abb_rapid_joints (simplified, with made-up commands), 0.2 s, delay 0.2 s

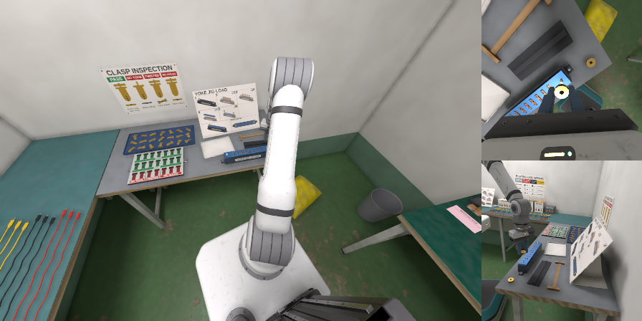R joints 35 41 94 1 45 -168, 536 -328 125, 0 1 -100, -74 -67 -1, 27. Torso joints 540. Camera -8 116 766, 57 -28 -77, -44 -90 0
MoveAbsJ [34.8,41.3,94.2,0.8,44.8,-167.8], v10, fine, tool0;
g_MoveTo 26.9;
Set_torso [540.0];

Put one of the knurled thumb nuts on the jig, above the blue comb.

MoveAbsJ [34.7,42.8,94.4,0.8,43.0,-167.5], v100, fine, tool0;
g_MoveTo 21.0;
